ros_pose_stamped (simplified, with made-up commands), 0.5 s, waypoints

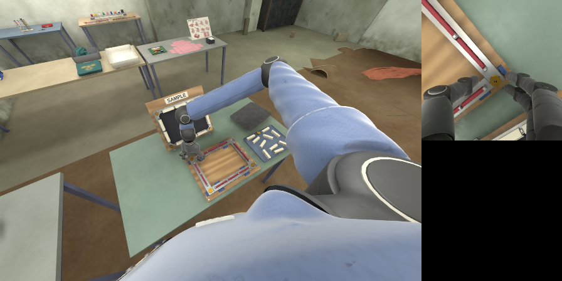R 603 -108 64, 1 1 -100, 59 81 1, 53, tips 0 -38 176, 15 38 178, -15 38 178. Base. Camera 127 -35 872, 56 -24 -80, -39 -92 0
pose: {position: {x: 0.6035, y: -0.1075, z: 0.0636}, orientation: {x: 0.312, y: 0.950, z: 0.004, w: 0.002}}
gripper: {position: 0.0534}
thumb: {thumb_x: 0.0000, thumb_y: -0.0382, thumb_z: 0.1762}
index: {index_x: 0.0152, index_y: 0.0377, index_z: 0.1782}
middle: {middle_x: -0.0152, middle_y: 0.0377, middle_z: 0.1780}
base: {forward: 0.0000, left: 0.0000, turn_left: 0.000}

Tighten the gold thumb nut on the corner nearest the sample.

pose: {position: {x: 0.5723, y: -0.1042, z: 0.0611}, orientation: {x: 0.256, y: 0.967, z: 0.001, w: 0.001}}
gripper: {position: 0.0545}
thumb: {thumb_x: 0.0000, thumb_y: -0.0389, thumb_z: 0.1761}
index: {index_x: 0.0152, index_y: 0.0380, index_z: 0.1784}
middle: {middle_x: -0.0152, middle_y: 0.0387, middle_z: 0.1779}
base: {forward: 0.0000, left: 0.0002, turn_left: 0.001}
